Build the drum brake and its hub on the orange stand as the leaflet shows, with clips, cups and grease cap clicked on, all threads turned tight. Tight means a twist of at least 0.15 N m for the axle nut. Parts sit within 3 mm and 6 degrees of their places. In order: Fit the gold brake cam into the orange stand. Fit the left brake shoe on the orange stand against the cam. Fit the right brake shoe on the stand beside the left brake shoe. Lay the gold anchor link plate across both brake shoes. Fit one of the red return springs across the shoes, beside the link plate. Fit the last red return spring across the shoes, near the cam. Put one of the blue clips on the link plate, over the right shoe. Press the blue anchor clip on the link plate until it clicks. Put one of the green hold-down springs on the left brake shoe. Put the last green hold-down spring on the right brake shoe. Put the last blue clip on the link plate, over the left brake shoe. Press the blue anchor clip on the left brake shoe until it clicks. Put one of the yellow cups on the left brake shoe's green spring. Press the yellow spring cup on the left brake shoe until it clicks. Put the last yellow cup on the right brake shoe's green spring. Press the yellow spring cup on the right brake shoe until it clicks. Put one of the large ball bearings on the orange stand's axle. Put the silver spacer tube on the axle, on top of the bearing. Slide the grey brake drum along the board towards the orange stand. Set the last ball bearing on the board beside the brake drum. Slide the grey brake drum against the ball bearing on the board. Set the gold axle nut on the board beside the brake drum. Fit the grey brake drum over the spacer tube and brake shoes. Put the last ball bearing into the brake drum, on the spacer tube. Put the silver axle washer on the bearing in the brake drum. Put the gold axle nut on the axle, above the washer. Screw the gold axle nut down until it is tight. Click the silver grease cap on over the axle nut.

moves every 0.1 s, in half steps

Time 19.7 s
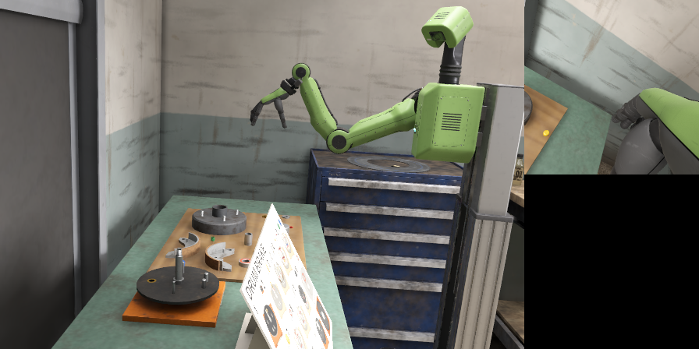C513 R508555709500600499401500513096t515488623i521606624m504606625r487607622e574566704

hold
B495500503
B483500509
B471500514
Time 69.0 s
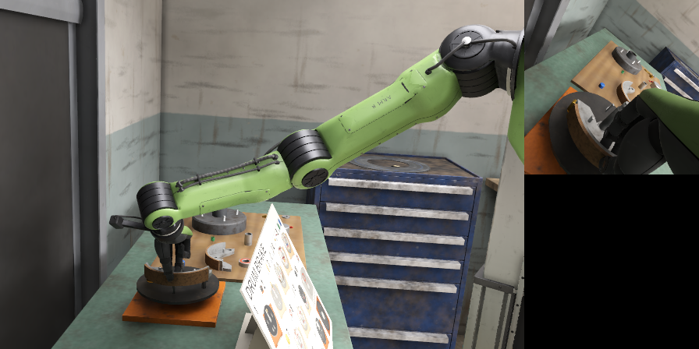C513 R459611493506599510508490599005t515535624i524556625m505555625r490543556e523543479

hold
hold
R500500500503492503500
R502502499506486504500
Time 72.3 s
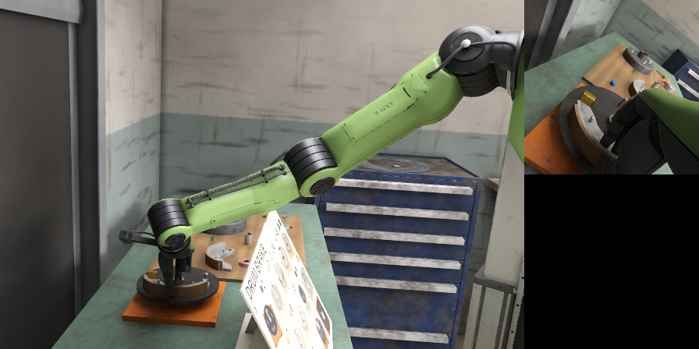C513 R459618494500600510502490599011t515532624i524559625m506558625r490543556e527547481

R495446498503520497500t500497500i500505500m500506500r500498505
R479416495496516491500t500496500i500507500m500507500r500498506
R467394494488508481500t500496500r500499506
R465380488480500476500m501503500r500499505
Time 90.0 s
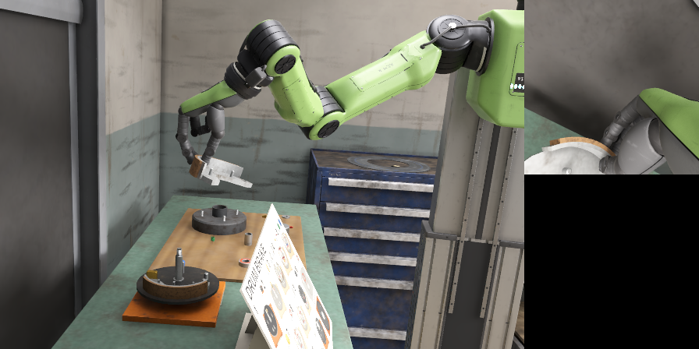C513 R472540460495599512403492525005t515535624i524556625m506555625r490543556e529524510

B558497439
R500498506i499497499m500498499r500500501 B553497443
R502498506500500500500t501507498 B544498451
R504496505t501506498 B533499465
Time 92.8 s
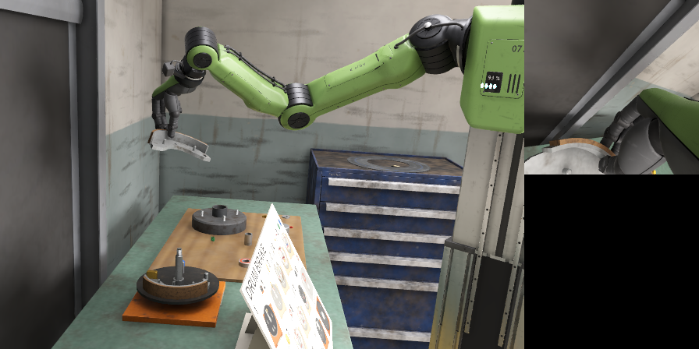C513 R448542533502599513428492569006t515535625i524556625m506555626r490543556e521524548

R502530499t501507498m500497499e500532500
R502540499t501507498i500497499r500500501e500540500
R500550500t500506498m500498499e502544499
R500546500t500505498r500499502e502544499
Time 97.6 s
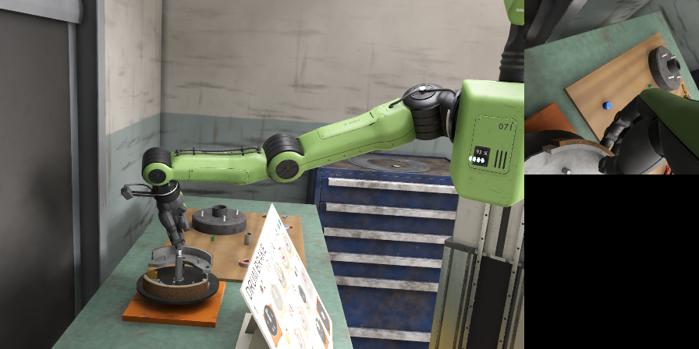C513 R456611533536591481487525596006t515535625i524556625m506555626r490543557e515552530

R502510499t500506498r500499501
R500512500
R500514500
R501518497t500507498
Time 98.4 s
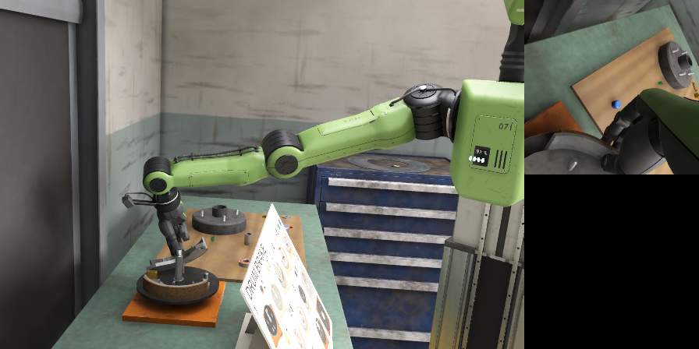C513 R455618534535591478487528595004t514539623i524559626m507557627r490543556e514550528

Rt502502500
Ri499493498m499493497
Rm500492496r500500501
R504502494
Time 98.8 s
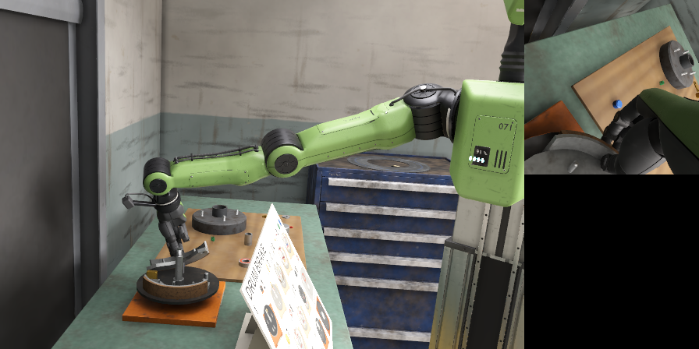C513 R455618534535591478487528595004t514538624i525558626m507557627r490543556e514549528

R502486493501498497500t502502500i498494498m499493497r500499501
R501470491500496496500t501501500i498495498m499494497r500499501
R501460491501496497500m499495498r500499502
R502462495501496497500t500503499i499497499m500498499r500499503
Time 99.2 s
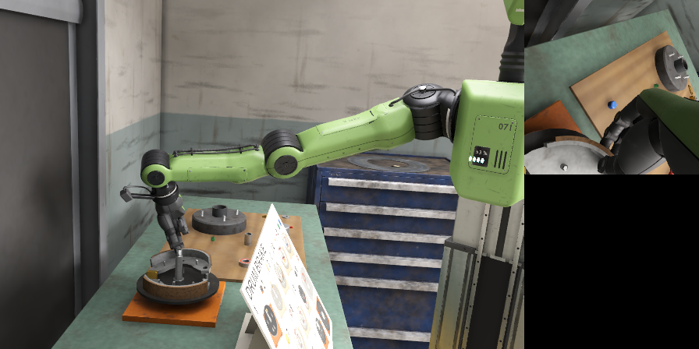C513 R455612533537590480485528595007t515534625i524557625m506554625r490542558e514550529

R502476499502498499500t500504499r500499503
R501492502m500499500r500499503
hold
Rt500504499i500498500r500500502
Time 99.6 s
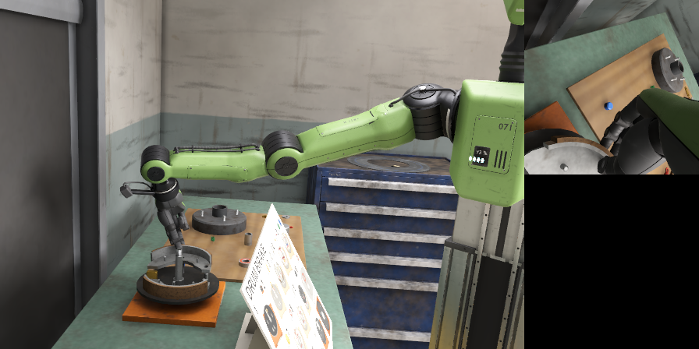C513 R455610533538590480485527595007t515534625i524557626m506555626r490541562e515550529

hold
Rt499503499m500499499
Rr500500501
R501498502i500498499
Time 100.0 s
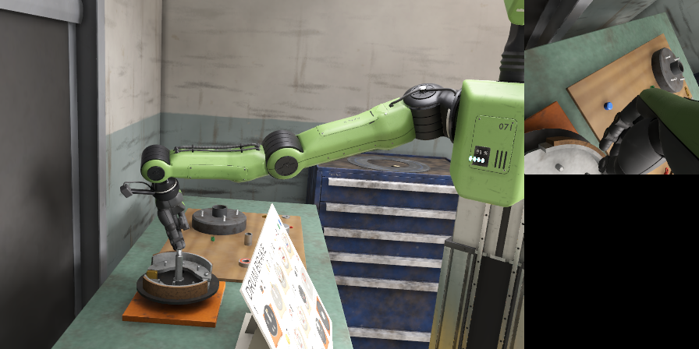C513 R455610533538590480485527595004t515536625i524556626m506554625r490541563e514550529

Rt500503499m500501499r500500501
Rt500502500m500502500r500499503
hold
hold
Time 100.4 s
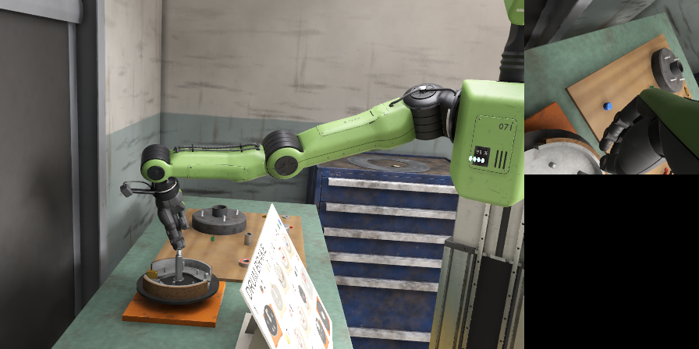C513 R455610533538590480485527595003t515538624i524555625m506556625r490540566e514550529

R489474515498492501500
R476444533494482502500
R469424547493476503500
R472418554495474504500
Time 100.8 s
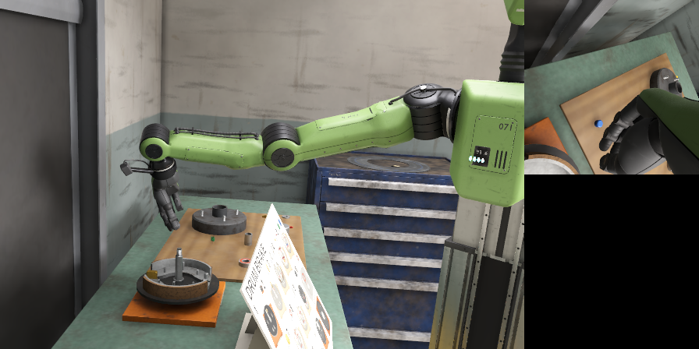C513 R450598541539590482472530591003t515538624i524555625m506556625r490540566e513547534

R474414555497472503500
R480418553497474503500
R487434544499478503500
R491452532501484502500
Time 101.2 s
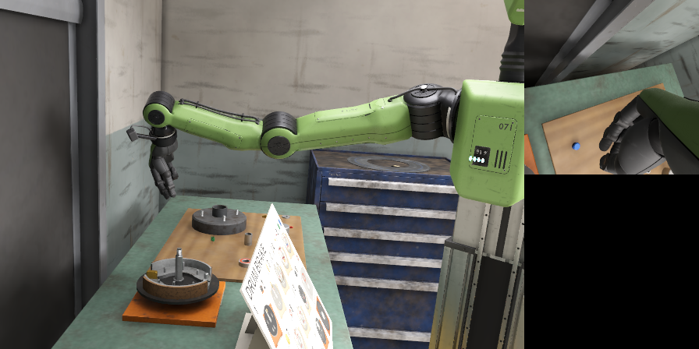C513 R447583551539591487456531585003t515538624i524555625m506556625r490540566e512541542

R496476517501492502500
R500492504
hold
hold
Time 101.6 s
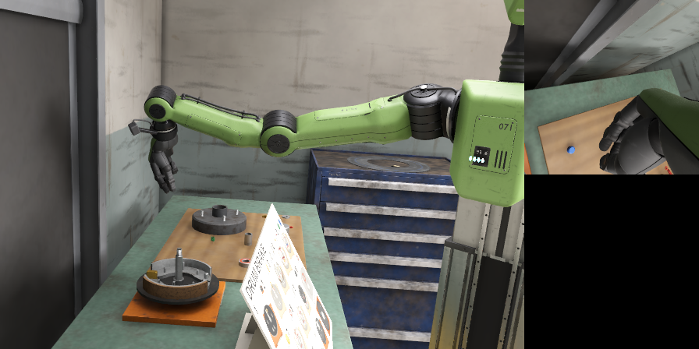C513 R446580553539591489453530583003t515538624i524555625m506556625r490540566e512540543

hold
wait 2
R499502498
hold
hold
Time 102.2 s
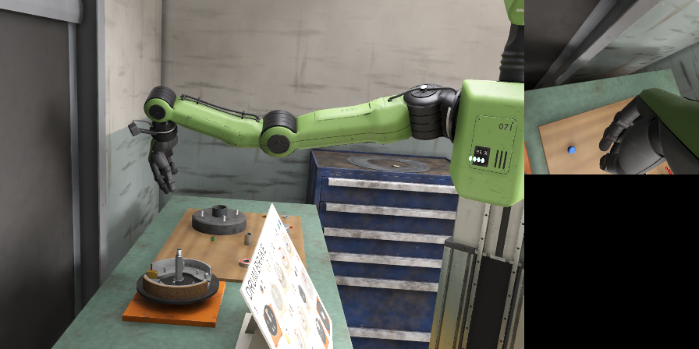C513 R446580553539591489453530583003t515538624i524555625m506556625r490540566e512540543

hold
B497500501
B488500505
R503498501 B475500510
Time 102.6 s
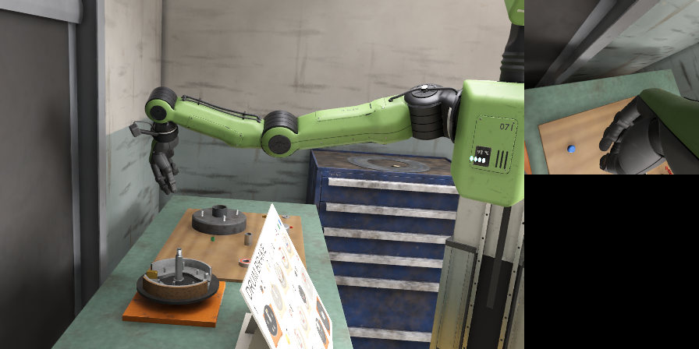C513 R447581553539591490452530583003t515538624i524555625m506556625r490540566e513540544

B462499515
B451499519
B444499521
B439499522
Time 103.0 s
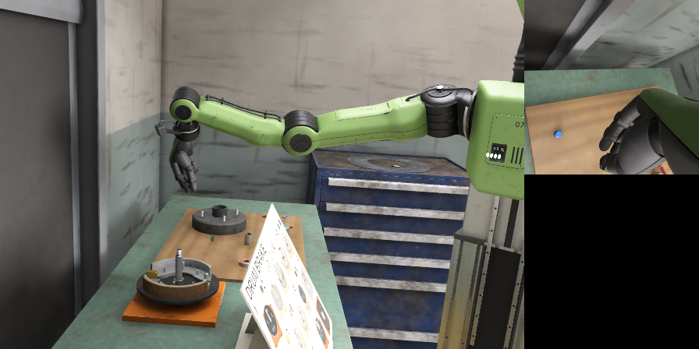C513 R460580559540591492448530580003t515538624i524555625m506556625r490540566e525540553

R499500498 B438499524
B440499524
B444499523
R499500498 B451499519
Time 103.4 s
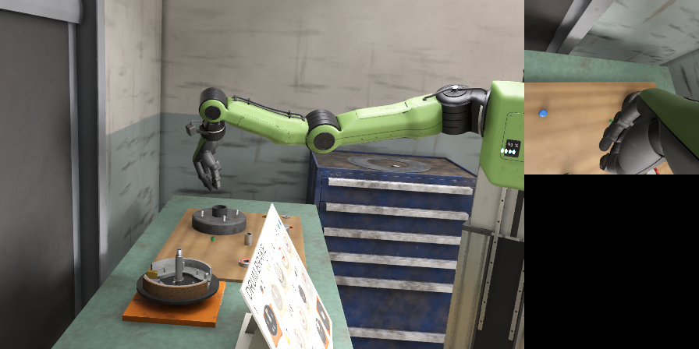C513 R475580566540591494442530576003t515538624i524555625m506556625r490540566e540540565

R498502501 B462499515
B474500509
B487500503
B497500496
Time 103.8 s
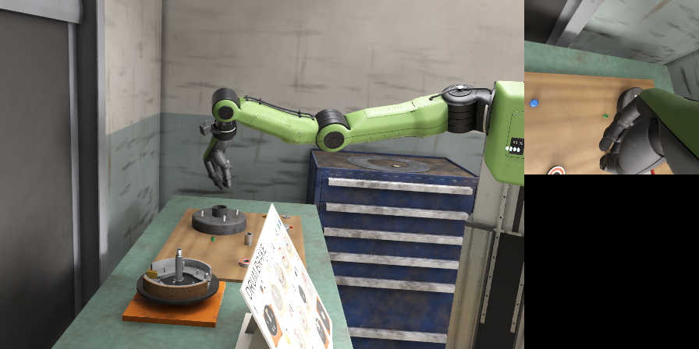C513 R480580571540591495440530574003t515538624i524555625m506556625r490540566e546540571

B501500483
B501500467
R502498506 B500500453
R502498510 B500500441
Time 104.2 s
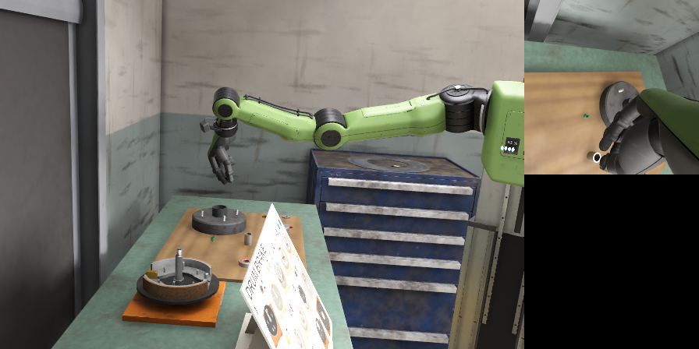C513 R481580591540591491449530581003t515538624i524555625m506556625r490540566e547540582

R500498506 B500500434
B500500430
B500500430
R502500499 B500500433
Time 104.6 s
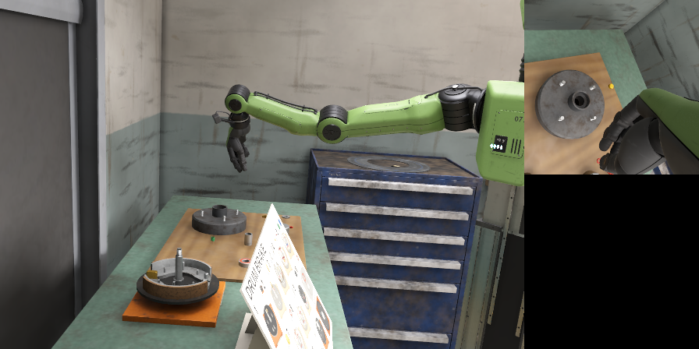C513 R490580632537591483467530589003t515538624i524555625m506556625r490540566e553540608

B500500441
B500500451
R500498496500500500500 B500500464
B500500479
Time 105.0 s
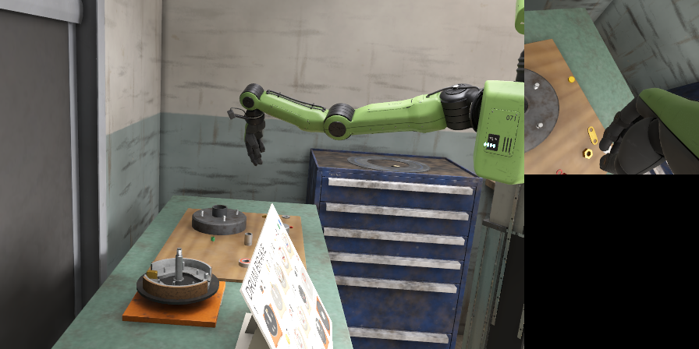C513 R501580656534591478479530593003t515538624i524556625m506556625r490540566e561540626

R500500494
hold
hold
hold
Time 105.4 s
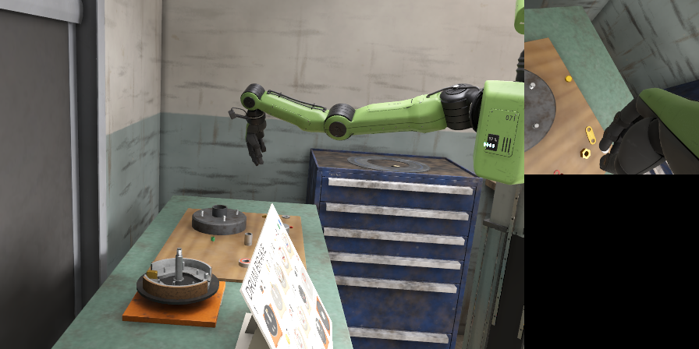C513 R501580656534591478480530593003t515538624i524556625m506556625r490540566e562540627

hold
hold
R500504500
R499516498e500516500
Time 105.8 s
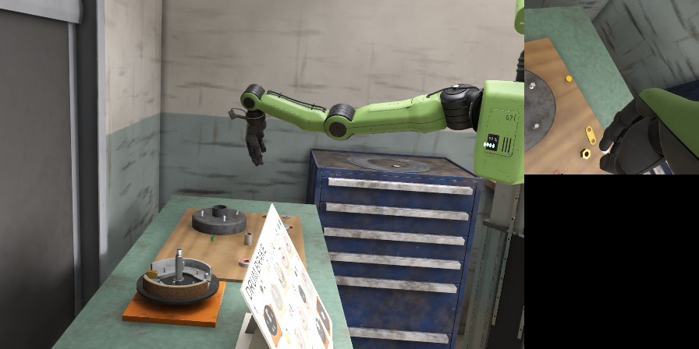C513 R501581656534591478480530593003t515538624i524556625m506556625r490540566e562540627

R501530497e500532500
R500540500e500542500
R501548502e500544500
R500552500e499546498
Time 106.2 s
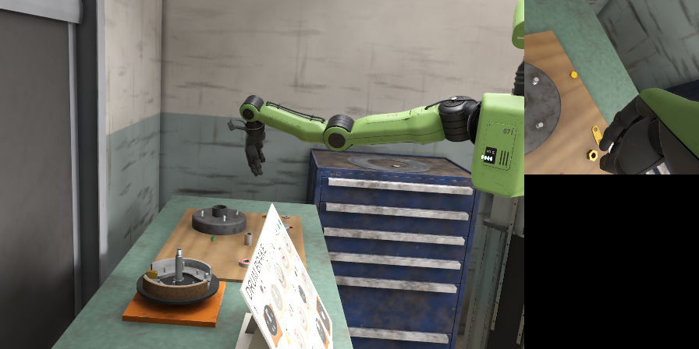C513 R501589656534591478480530593003t515538624i524556625m506556625r490540566e562549627

R501548497e499546498
R502546499e500544500
R500544500e500544500
R500544500e500544500
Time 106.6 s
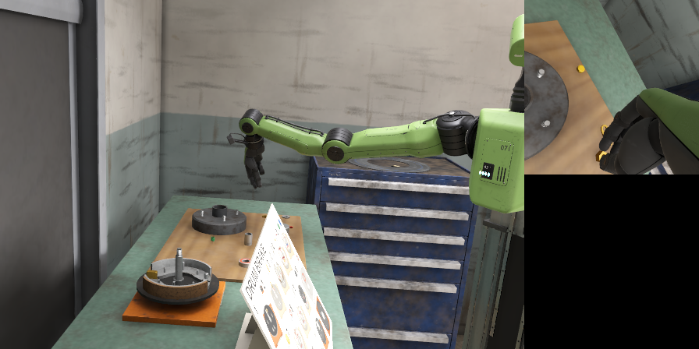C513 R501601656534591478480530593003t515538624i524556625m506556625r490540566e562559627

R500544500e500544500
R502544499e500544500
R502542499e500544500
R502542499e500544500
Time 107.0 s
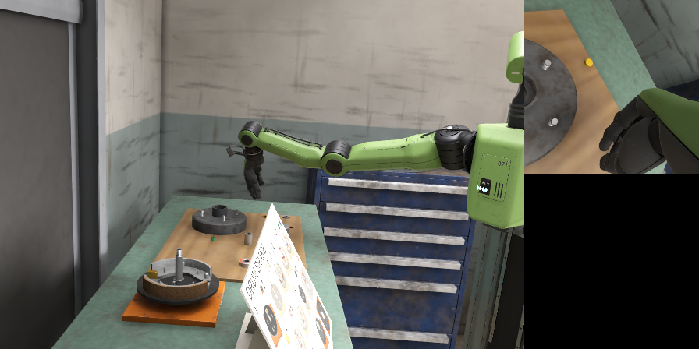C513 R501611656534591478480530593003t515538624i524556625m506556625r490540566e562569627

R500542500e500544500
R500536500e501542502
R502524499e501534502
R502510499
